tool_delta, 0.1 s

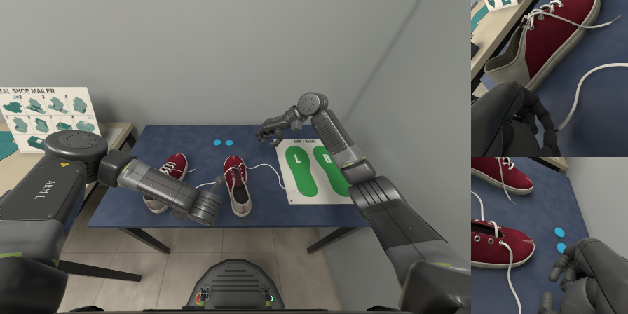R 129 451 458, -4 100 -7, -88 0 47, 5, tips 18 32 106, 18 62 108, 6 43 74, -10 40 66, -22 39 60. L -162 578 227, -1 100 0, 88 1 -47, 0, tips 17 -39 107, 19 -52 108, 6 -44 68, -10 -41 60, -21 -40 54. Base. Head 0 46. Camera 602, 0 76 66, 100 0 0

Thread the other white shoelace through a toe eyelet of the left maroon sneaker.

R500500500500500500499t500500500i500500500m500500499r500500499l501500500 L496505516500518500501t501497498i501504497m500500499r499500500l500500500 B500500500
